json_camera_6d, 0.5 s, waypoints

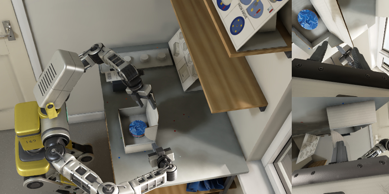R 40 238 1728, -31 -44 85, -94 27 -20, 0. L 7 40 1661, 39 69 61, 79 9 -61, 66. Base. Camera 2433, 4 -61 -79
{"right": {"position": [0.040, 0.238, 1.728], "rotation": [0.141, 0.859, 0.493, -0.941, 0.270, -0.201], "gripper": 0.000}, "left": {"position": [0.007, 0.040, 1.661], "rotation": [0.477, -0.714, 0.513, 0.790, 0.092, -0.606], "gripper": 0.066}, "base": [0.000, 0.000, 0.000]}

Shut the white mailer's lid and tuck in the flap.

{"right": {"position": [0.069, 0.212, 1.832], "rotation": [0.130, 0.856, 0.500, -0.945, 0.260, -0.200], "gripper": 0.000}, "left": {"position": [0.077, 0.035, 1.644], "rotation": [0.470, -0.691, 0.549, 0.775, 0.026, -0.631], "gripper": 0.066}, "base": [0.000, 0.000, 0.000]}
